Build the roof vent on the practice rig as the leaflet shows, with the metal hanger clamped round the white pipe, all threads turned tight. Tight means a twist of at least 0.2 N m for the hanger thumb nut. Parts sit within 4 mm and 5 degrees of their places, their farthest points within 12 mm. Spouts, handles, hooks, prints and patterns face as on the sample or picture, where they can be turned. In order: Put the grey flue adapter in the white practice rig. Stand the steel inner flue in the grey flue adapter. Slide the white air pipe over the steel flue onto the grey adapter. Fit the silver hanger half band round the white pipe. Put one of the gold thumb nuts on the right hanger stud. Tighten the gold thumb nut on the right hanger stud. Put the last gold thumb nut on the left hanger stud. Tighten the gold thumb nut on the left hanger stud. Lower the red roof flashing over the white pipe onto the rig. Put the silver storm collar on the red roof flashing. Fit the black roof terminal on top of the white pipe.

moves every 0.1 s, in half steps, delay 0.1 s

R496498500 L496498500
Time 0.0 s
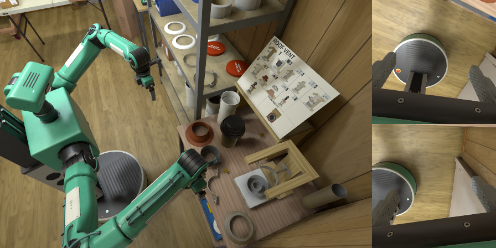C557 R503692301499600501555501417110e432650242 L448685418501600500555499416110e381645482

R502504512502498498500 L496502496492496500500
R510514530504496494491 L496510490480490500500
R522528554508492490500 L496518484464480502500
R535540578512488484484 L496520478448470506500
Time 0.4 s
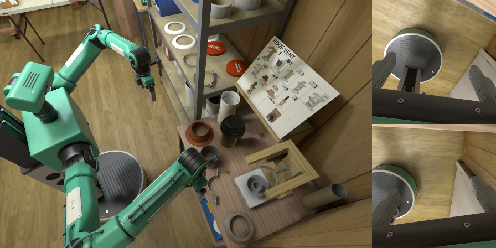C557 R505694305502600503557501418101e433651243 L448686416501599490559492420110e381647484

R543554592518484480500 L496518474440460510500
R545562602524482476489 L498508474436456512500
R543570600532480470500 L498498476434456516500e472574556
R537576598540480462489 L500490484434454520500
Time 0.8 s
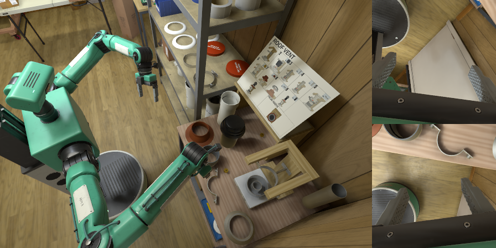C557 R514706325515597518566503425079e441654246 L448689411503586449580467450110e378662496

R531578584544484460500 L504482492438454522500
R522576568544486462500 L508478500440454524500
R514566554540488466500 L512474512440454528500
R508554546534492470500 L516474522438454532500
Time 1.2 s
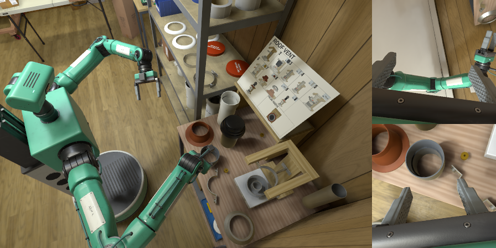C557 R520723341536581547575505435068e445675241 L450686410514556418595470496110e370676506

R508548542526496474500 L518474534440456532500
R512546542522498478500e510474510 L520476544442456532500e448554532
R516540540516500482500e524414526 L518482548448462530500e454542524
R514534540514500484500e538414544 L516488546456468526500
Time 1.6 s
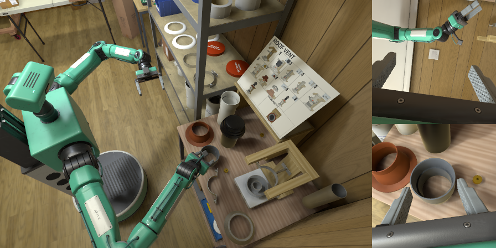C557 R524734350547563562578504437068e445689239 L454681418533523409594500534110e359689514

R514530542512498486500e540450542 L516492542462474524500
R512530540510498488500e538496534 L516494546462472526500
R512528534508500490500 L518500564454466530500
R508518524508500492500 L521506582446460536500
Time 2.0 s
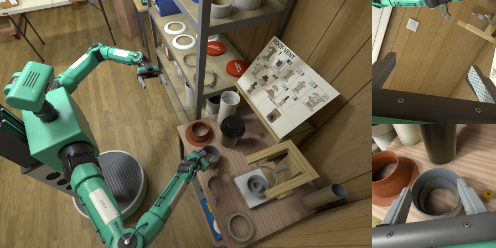C557 R527741359552553567578501438068e452679246 L458680428550504414582531549110e351696517

R502506512504500494500 L521514594444458538500
L517522600444458538500
L513534604444458538500
L507546610444456538500
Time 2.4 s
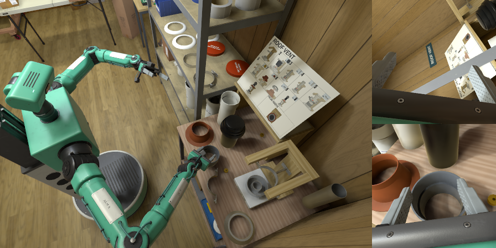C557 R528743361554550568578500438068e454683248 L463684449575489435552571548110e339703521

L501558612444456538500
L493564610446456536500
L485568604452458534500
L481564588460464528500
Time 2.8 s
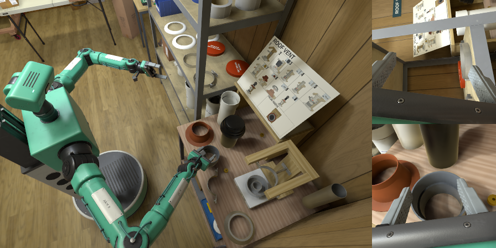C557 R528743361554550568578500438068e454683248 L462697472594492467516596524110e325707522

L482548564470474520500
L488530538482484512500
L494512516492492506500
hold
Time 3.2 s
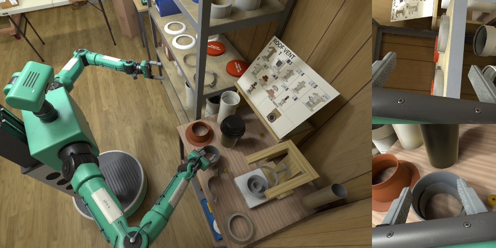C557 R528743361554550568578500438068e454683248 L459706484599500484501600506110e317709523

hold
hold
hold
R496494498 L496496500
hold
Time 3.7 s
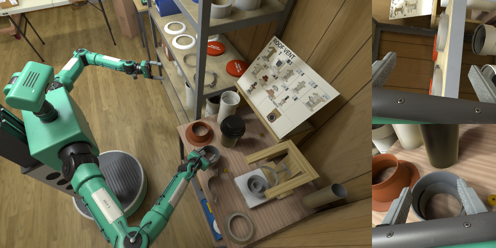C557 R528743361554550568578500438068e454683248 L459706484599501484500600506110e317708523

hold
L498498498
hold
hold
Le502514498
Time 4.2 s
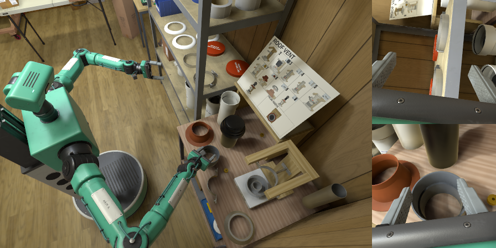C557 R528743361554550568578500438068e454683248 L459706484599501484500600506110e317708523

Le500530496
L498498500e502538494
Le504538492
Le506542490
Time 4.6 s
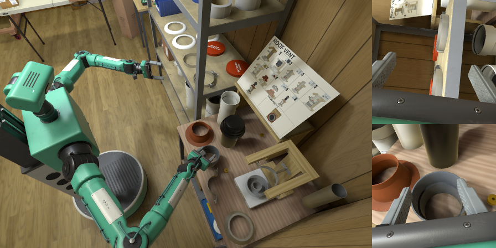C557 R528743361554550568578500438068e454683248 L459706484599501484500600506110e317713522

Le502544490
R498498500 Le506546488
Le506548486
L498498500e510554482
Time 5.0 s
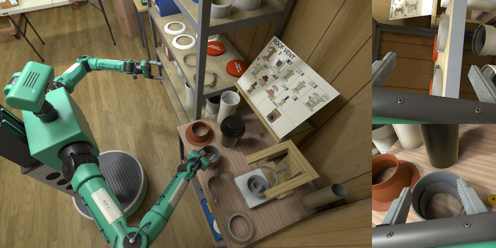C557 R528743361554550568578500438068e454683248 L459706484599501484500600506110e318722520

L498496500500500498500e512560478
Le514566472
Le518572466
Le524576460
